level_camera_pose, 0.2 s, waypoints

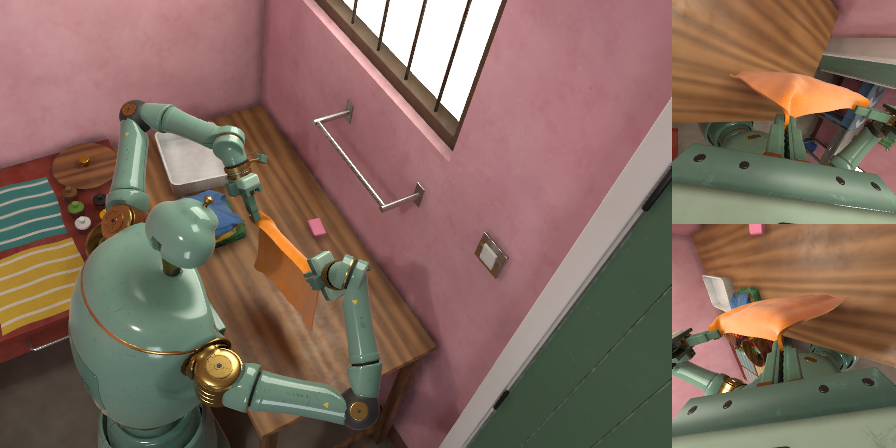R 93 1343 922, -39 79 48, 50 62 -61, 3. L -60 1348 1108, 37 80 -47, 49 -60 -63, 3. Base. Camera 1672, 9 77 63, 99 -12 0
R523836481461579548550562439003 L485837527537580453549440437003 B500500500

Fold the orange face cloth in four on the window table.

R523841481462579548550561439000 L485842527537580453549440437000
